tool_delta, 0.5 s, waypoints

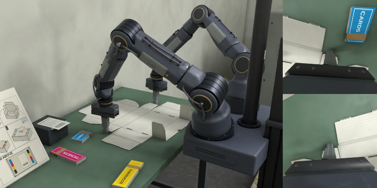R 82 686 1755, -2 100 -2, 71 0 -70, 0. L -148 686 1416, 1 100 2, -91 0 41, 0. Base. Camera 1483, 0 34 94, 100 -1 0

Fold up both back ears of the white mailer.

R504499496500499500500 L503501496500499500500 B500500500
